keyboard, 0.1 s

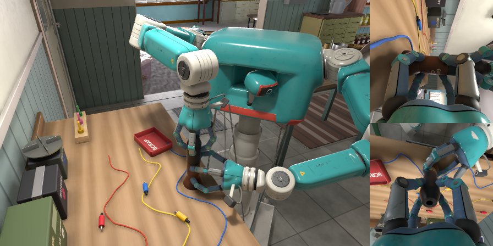R 28 389 503, 0 100 0, -22 0 -98, 30, tips 0 -24 121, 20 0 121, 0 20 120, -23 0 121. L 35 466 501, -95 7 31, -27 -70 -66, 44, tips 0 29 122, 28 0 123, 0 -28 123, -32 0 123. Base. Camera 521, 0 53 85, 100 -1 0

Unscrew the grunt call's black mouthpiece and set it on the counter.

R> q11 x15 L> x15
